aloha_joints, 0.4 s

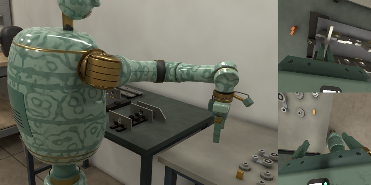R joints 82 -20 79 108 -37 -124 17, 392 -446 189, 0 0 -100, -86 -50 0, 110. L joints 80 68 -93 53 -110 88 -31, 445 622 86, 0 0 -100, 18 -98 0, 6. Torso joints 409. Base. Camera -423 -1029 650, 58 75 -32, 80 -61 3
[1.391, 1.187, -1.619, 0.931, -1.924, 1.531, -0.533, 0.05, 1.431, -0.342, 1.379, 1.881, -0.654, -2.170, 0.295, 1.00, 0.409, 0.000, 0.000, 0.000]

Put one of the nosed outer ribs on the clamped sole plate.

[1.344, 1.162, -1.611, 0.894, -1.898, 1.490, -0.533, 0.00, 1.431, -0.341, 1.379, 1.881, -0.653, -2.170, 0.294, 1.00, 0.409, 0.000, 0.000, 0.000]
